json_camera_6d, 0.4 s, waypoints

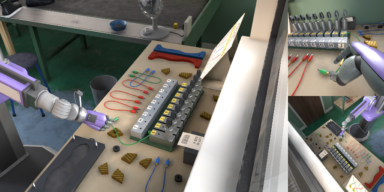R -157 107 1373, 40 18 90, 85 28 -44, 8, tips 15 28 122, 15 67 123, 6 36 87, -9 31 78, -19 32 70. Base. Camera 962, -4 -79 -61
{"arm": {"position": [-0.157, 0.107, 1.373], "rotation": [0.329, -0.943, 0.042, 0.853, 0.278, -0.441], "gripper": 0.008, "thumb": [0.015, 0.028, 0.122], "index": [0.015, 0.067, 0.123], "middle": [0.006, 0.036, 0.087], "ring": [-0.009, 0.031, 0.078], "little": [-0.019, 0.032, 0.070]}, "base": [0.000, 0.000, 0.000]}

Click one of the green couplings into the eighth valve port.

{"arm": {"position": [-0.139, 0.107, 1.418], "rotation": [0.367, -0.930, 0.026, 0.785, 0.294, -0.545], "gripper": 0.005, "thumb": [0.015, 0.031, 0.122], "index": [0.015, 0.064, 0.123], "middle": [0.006, 0.036, 0.087], "ring": [-0.009, 0.031, 0.078], "little": [-0.018, 0.033, 0.070]}, "base": [-0.001, 0.000, 0.000]}
